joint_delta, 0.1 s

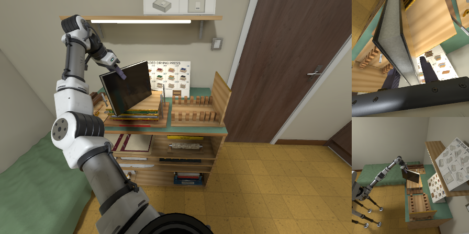R joints -50 101 48 44 -84 -103 33, 864 280 325, 41 -25 -88, 52 85 0, 42. Torso joints 608. Base. Head 0 39. Camera 256 0 550, 78 0 -63, 0 -100 0

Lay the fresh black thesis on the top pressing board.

R541525526437521490524500 B500500500
